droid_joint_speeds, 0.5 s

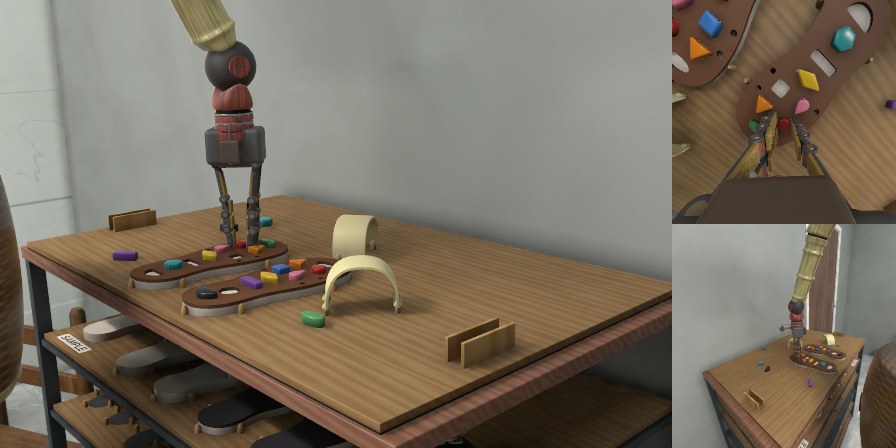R joints 18 19 47 87 0 26 124, 529 -167 50, 0 -1 -100, -62 79 -1, 22. Torso joints 347. Base. Camera -279 -1153 369, 71 67 -24, 68 -73 -3

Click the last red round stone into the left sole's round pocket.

[0.00, -0.04, -0.02, 0.03, 0.00, 0.03, 0.00, 0.91, 0.000, 0.000, 0.000, 0.000]
